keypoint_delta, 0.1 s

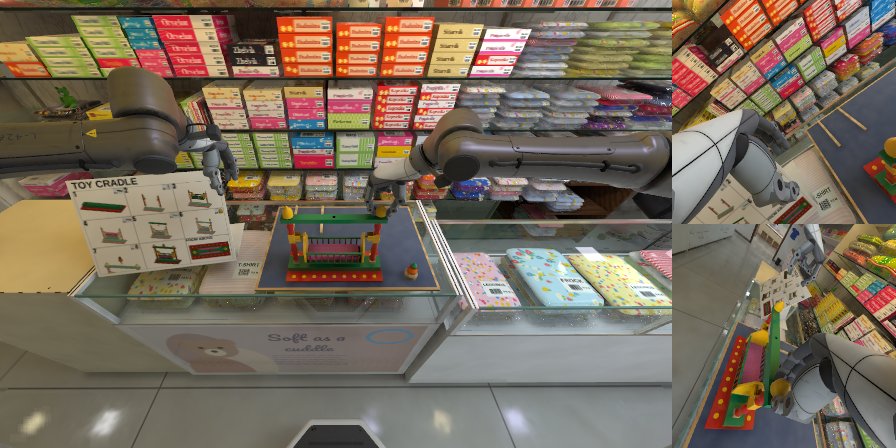R 115 365 442, 0 100 5, -93 -2 36, 18, tips 15 31 134, 26 66 135, 7 64 136, -11 46 60. L -272 304 476, 0 100 0, 1 0 -100, 49, tips 13 -18 134, 25 -84 135, 7 -84 136, -11 -43 71. Base. Head 0 43. Camera 1484, 0 68 73, 100 0 0

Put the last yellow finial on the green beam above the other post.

R500504500486501506514501495t499514496i499494498m500493497r500499501 L500500500t500500500i500500500m500501500r500500500 B500500500 E501500
